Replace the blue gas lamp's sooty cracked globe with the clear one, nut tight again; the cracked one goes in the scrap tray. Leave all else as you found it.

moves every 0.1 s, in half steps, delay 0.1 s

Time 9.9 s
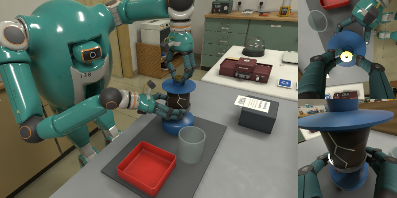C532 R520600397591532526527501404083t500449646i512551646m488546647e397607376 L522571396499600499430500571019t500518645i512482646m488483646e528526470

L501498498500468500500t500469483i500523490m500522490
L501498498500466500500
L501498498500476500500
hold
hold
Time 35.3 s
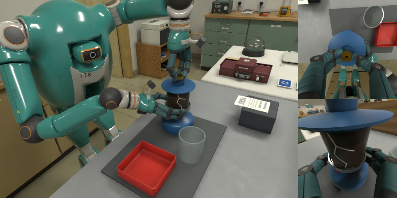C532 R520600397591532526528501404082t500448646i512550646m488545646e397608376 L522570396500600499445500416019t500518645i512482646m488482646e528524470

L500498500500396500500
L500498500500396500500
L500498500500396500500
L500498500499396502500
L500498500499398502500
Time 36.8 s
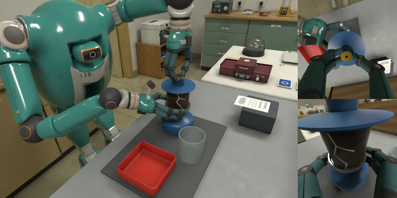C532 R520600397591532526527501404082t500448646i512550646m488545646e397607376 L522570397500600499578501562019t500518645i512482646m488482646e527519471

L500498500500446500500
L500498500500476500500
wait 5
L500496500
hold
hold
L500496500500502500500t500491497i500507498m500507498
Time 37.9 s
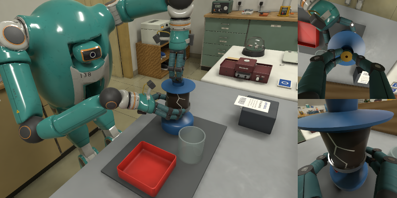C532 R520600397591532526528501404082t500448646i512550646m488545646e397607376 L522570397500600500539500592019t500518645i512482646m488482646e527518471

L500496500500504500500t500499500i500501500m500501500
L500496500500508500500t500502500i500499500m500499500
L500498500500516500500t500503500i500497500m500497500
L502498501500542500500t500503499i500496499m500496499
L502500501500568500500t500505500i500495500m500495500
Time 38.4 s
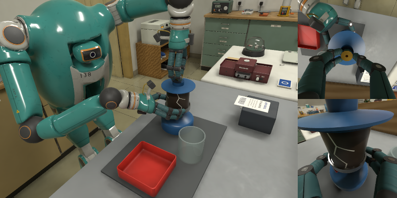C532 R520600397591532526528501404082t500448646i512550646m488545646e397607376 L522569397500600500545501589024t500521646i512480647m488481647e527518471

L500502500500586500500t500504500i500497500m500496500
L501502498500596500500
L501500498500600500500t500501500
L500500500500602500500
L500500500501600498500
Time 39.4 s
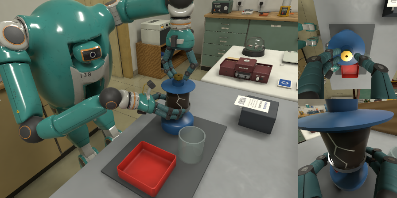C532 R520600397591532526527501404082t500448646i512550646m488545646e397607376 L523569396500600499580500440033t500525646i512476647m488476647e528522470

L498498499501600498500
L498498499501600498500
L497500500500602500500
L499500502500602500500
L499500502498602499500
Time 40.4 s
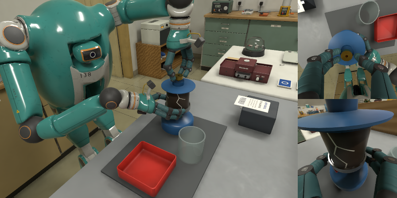C532 R520600397591532526527501404082t500448646i512550646m488545646e397607376 L522569396499600499424499435033t500525646i512476647m488476647e528524470

hold
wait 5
L502502501t500495500i500505500m500505500
L502504501
L502504501t500495500i500505500m500505500
Lt500495500i500505500m500505500
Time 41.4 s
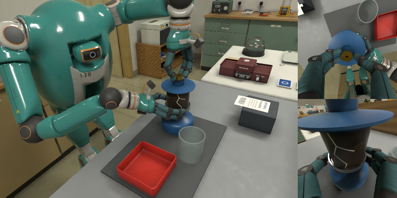C532 R520600397591532526527501404082t500448646i512550646m488545646e397607376 L522570396499600499423499436027t500522646i512479647m488479647e528525470

Lt500500499i500505500m500505500
Lt500498500i500501500m500501500
L502502501501488498500t500492497i500504498m500505498
L500502500500468500500t500485495i500508497m500509497
L500500500502442501500t500481493i500511496m500512496
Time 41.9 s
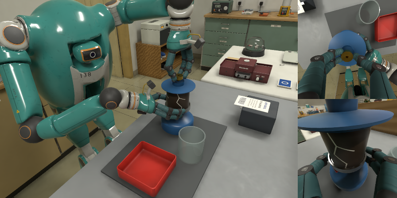C532 R520600397591532526527501404082t500448646i512550646m488545646e397607377 L522570396500600499428499431022t500521646i512482646m488482647e528525470

L502500501502414501500t500483493m500512495
L502500501500400500500t500488496i500507498m500509497
L502500501500394500500
L502500501500394500500
L500500500500394500500
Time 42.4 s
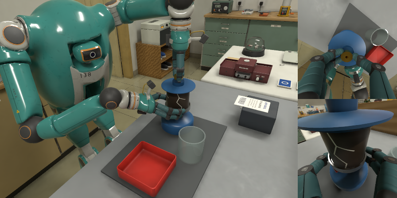C532 R520600397591532526528501404082t500448646i512550646m488545646e397607377 L523570396499600500494499400021t500520645i512483646m488481647e528524470

L500500500500394500500
L502500501500394500500
L502500501500394500500
L500500500500394500500
L500500500500392500500e499488504
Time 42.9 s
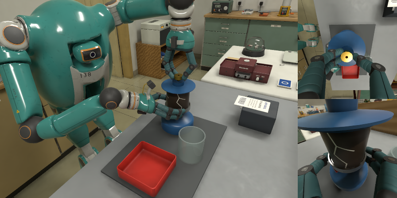C532 R520600397591532526528501404082t500448646i512550646m488545646e397607377 L523570396500600500586500448021t500520645i512483646m488481647e528523470

L500500500499392502500
L500500500500394500500i500508497m500511496
L500498500500394500500m500510497
L500498500500394500500t500487495i500509497m500511496
L502498501500394500500t500485494i500510496m500512495
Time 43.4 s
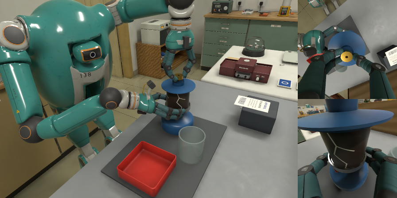C532 R520600397591532526528501404082t500448646i512550646m488545646e397607376 L523570396499600500594501535021t500520645i512482646m488481647e527521470

L500496500500404500500t500484494i500512496m500513495
L500494500498420499500
L502496501498446499500
L502498501500476500500i500511496
hold
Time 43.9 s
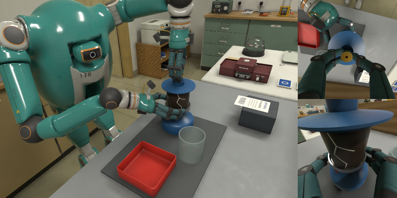C532 R520600397591532526528501404082t500448646i512550646m488545646e397607376 L522569397500600499539501592020t500519645i512483646m488482646e527519471

L500500500500500500500
hold
hold
R498500499t500508500i500492500m500496500 L502486501t500489496i500507498m500510497
Rt500499500i500500501m500499500 L502476507
R497500500t500499500i500502500m500502500 L508478532500504500500t500487495i500509497m500511496
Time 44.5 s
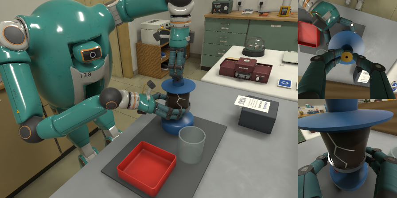C532 R520600397591532526528501404083t500448645i512550646m488545646e397607376 L523567397500600499539501592020t500519645i512483646m488481647e527518471

R497500500t500498500i500503500m500503500 L514488560500510500500t500489496i500508497m500510497
Rt500497500i500504500m500504500 L521494583500514500500t500488496
Rt500493500i500507500m500511500 L524498595499516502500t500486495i500510497m500512496
Rt500488500i500513500m500520499 L526502600500516503500t500485494i500511496m500513495
R498500499t500491500i500509500 L526506600502516501500t500484494m500514495
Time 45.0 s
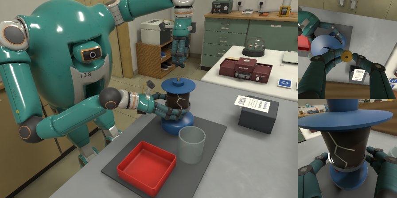C532 R520600397591532526528501404096t500442646i512557647m488553647e397607376 L528565417500600498549502587020t500519645i512483646m488481647e533517488

R488500496m500509500 L523526590502518501500t500487495i500510497m500512496
R475498493m500501500 L520552577500520500500t500488496i500508497m500511496
R465492490498500506500 L511578550500520500500t500489496m500510496
R459482488496500512500m500498500 L504594521500518500500
R459472488494500518500 L501602506503516500500m500510497e505536504
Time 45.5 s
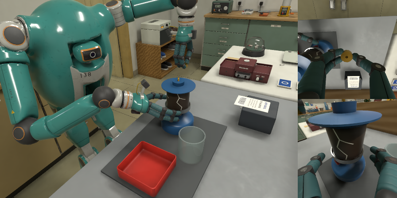C532 R514598395590535526527500404113t500434645i512564647m488565646e393607375 L533578436499600498563502577021t500520645i512483646m488481646e536522511

R466466488493500522500 L500604500503516500500e505538497
R476470491495500519500 L500602500500516500500t500487495i500509497m500511496e505542494
R484486495497500513500 L500604500500514500500t500486495i500510497m500513496
R492490497498500506500 L500596500498510499500t500484494i500511496m500514495
L500590500
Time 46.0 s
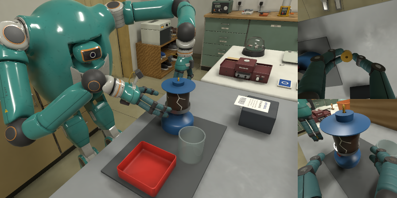C532 R506593393584550523527499404113t500434645i512564647m488564646e394602367 L533606436499600500574501568020t500519645i512483646m488481646e537533510

L500570500
L500546500
L500526500
L500518500t500489496i500507498m500510497
L500508500
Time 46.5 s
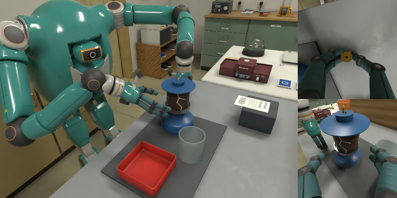C532 R506592393583550523527499404113t500434645i512564647m488564646e394601367 L533621436499600499574501567020t500519645i512483646m488481646e537542508

Lt500488496i500508498
Lt500487495i500509497m500512496
R502500501 Lt500485494i500511496m500513495
Lt500484494m500514495
hold
hold
R502498501
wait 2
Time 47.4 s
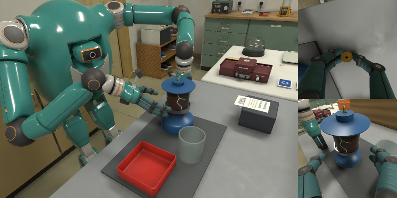C532 R506592393583550523527499404113t500434645i512564647m488564646e394602367 L533621436500600499574501567020t500519645i512483646m488481646e537542508

hold
Lt500492497i500506498m500507498
Lt500499500i500501500m500501500
L500502503t500502500i500499500m500499500
L502500501t500503500i500497500m500497500
L502490501t500503500i500496500m500496500
L500472500t500508500i500491500m500492500
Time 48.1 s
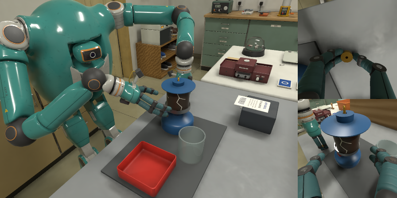C532 R506592393583550523527499404113t500434645i512564647m488564646e395602367 L533621436499600499574501567025t500522645i512481646m488479647e537542508

L500446500t500515500i500484500m500485500
R500500500 L500424500t500514500i500485500m500486500
L501408498e499450507
L498402499i500495500e498448506
L500398500e496452505
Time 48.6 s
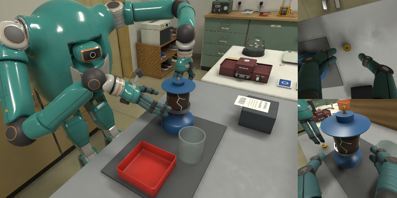C532 R506592393583550523527499404113t500434645i512564647m488564646e395601367 L533602436500600499574501567056t500537646i512465646m488464647e537534510

L501398498e495454503
L501400498
L498400493
L493410474
L489424450
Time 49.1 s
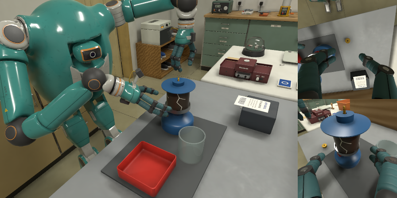C532 R506592393583550523527499404113t500434645i512564647m488564646e395601367 L533575435500600499574501567057t500538646i512464646m488463647e536522511

L483454425
L478482409
L477498403
L476504402
L477506410
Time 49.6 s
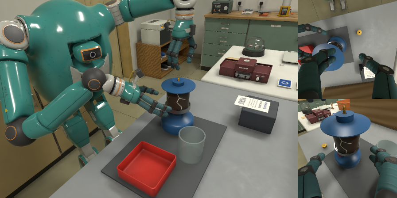C532 R506592393583550523527499404113t500434645i512564647m488564646e395601367 L527566413499600500574501567057t500538646i512464646m488463647e534518489

L479504420
L486504440
L491504463
L497502485
L498500496
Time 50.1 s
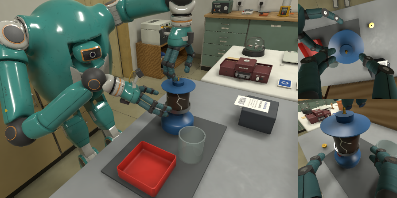C532 R506592393583550523527499404113t500434645i512564647m488564646e395601367 L523567396499600500574501567057t500538646i512464646m488463647e527519471

hold
L500500500
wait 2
Rt500505500i500495500m500494500 L499514502t500495500i500505500m500505500
L496526505
Ri500495500 L498532503t500495500m500505500
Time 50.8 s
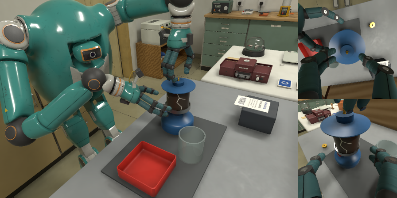C532 R506592393583550523527499404108t500436646i512562647m488561646e395601367 L523569396499600499574501567054t500536646i512465646m488465647e527520470

Rt500503500i500496500m500497500 L499528502t500495500i500505500m500505500
Rm500498500 L500520500t500495500i500505500m500505500
Rt500502500 Lt500495500m500505500
Rt500500501i500498500m500497500 Lt500495500i500505500m500505500
Rt500506501i500494501m500493501 Lt500495500i500505500m500505500
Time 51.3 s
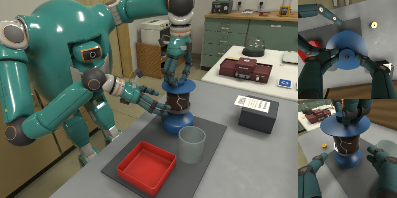C532 R506592393583550523527499404099t500441646i512557647m488557646e395601367 L522574396499600499574501567040t500529646i512472646m488472647e528523471

Rt500501500i500498500m500498500 Lt500495500m500505500
Ri500501500m500501500 Lt500499500i500505500m500505500
Li500500501m500505500
Lt500498500i500501500m500501500
Lt500489497i500505498m500505498
Rm500501500 L500500500t500481493i500512496m500511496
L500490500t500476490i500517494m500516494
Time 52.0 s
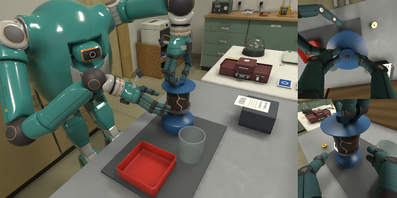C532 R506592393583550523527499404097t500442646i512556647m488556646e394601367 L522574396499600499574501567032t500525646i512476647m488476647e528523471

L500476500m500516495
L500460500t500479492i500518494
L499450502m500516495
L505448507
R502500501 L515456517
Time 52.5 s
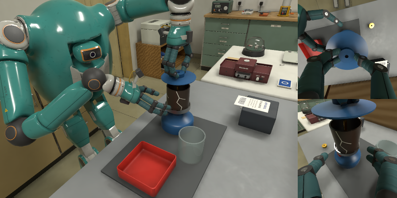C532 R506592393583550523527499404097t500442646i512556647m488556647e395601367 L522565397499600499574501567030t500523645i512476646m488477646e527519471

R508496503499500502500 L533474539
R518490506498500506500 L550490560
R533482510497500510500 L561502571
R544476512497500513500e572470499 L563504575502500501500
R548472513496500515500e578464501 L559504570
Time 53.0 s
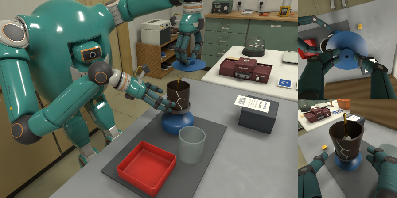C532 R510590394581554523527499404097t500442646i512556647m488556647e401598366 L533561408500600499574501567030t500523645i512476646m488477646e531517482

R546474513496500515500 L551502561
R534480512498500512500 L535500543
R522486507499500507500 L523500526
R510494503 L510500510
R503498500
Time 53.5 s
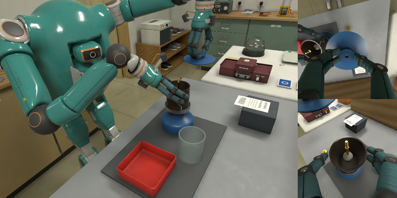C532 R521584398575563521528500404097t500442646i512556647m488556647e418590366 L545561423499600499574501567030t500523645i512476646m488477646e535517495

hold
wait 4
R498502499
hold
hold
hold
